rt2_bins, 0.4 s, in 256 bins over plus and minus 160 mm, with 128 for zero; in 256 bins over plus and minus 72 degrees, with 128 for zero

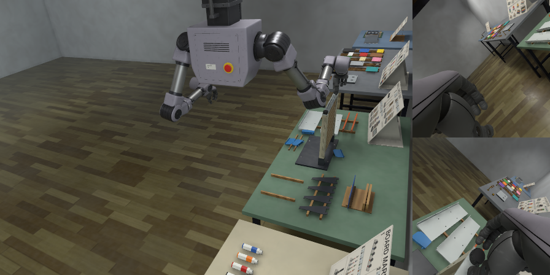R 580 -400 339, -1 -1 -100, 98 20 -1, 37, tips 15 21 124, 23 72 126, 5 73 125, -11 40 66, -27 37 60. L 350 305 295, 26 10 -96, -96 12 -24, 25, tips 15 -27 124, 22 -67 125, 5 -66 125, -11 -40 66, -27 -38 59. Base. Camera -1293 -675 1095, 73 47 -49, 49 -87 -10

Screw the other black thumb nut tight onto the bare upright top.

0 128 128 128 128 127 183 158 128 128 128 128 128 128 128 128 128 128 128 128 128 128 128 128 128 128 128 128 128 189 128 128 128 128 128 128 128 128 128 128 128 128 128 128 128 128 128 128
